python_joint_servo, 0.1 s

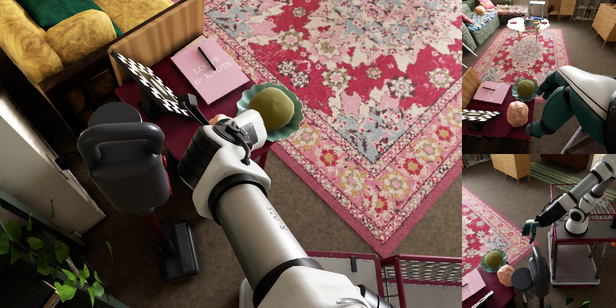R joints 123 -22 73 134 -24 35 130, 518 -437 1064, 36 -35 -86, -84 -53 -13, 61, tips 14 9 125, 21 85 126, 4 85 125, -12 85 122. Camera 532 -117 1662, -4 -41 -91, -100 -4 7
arm.servo_j([2.150, -0.389, 1.280, 2.345, -0.413, 0.605, 2.262])
arm.gripper.move(0.061)
arm.move_thumb(0.014, 0.009, 0.125)
arm.move_index(0.021, 0.085, 0.126)
arm.move_middle(0.004, 0.085, 0.125)
arm.move_ring(-0.012, 0.085, 0.122)

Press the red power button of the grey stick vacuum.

arm.servo_j([2.157, -0.118, 1.289, 2.342, -0.435, 0.536, 2.117])
arm.move_thumb(0.015, 0.009, 0.125)
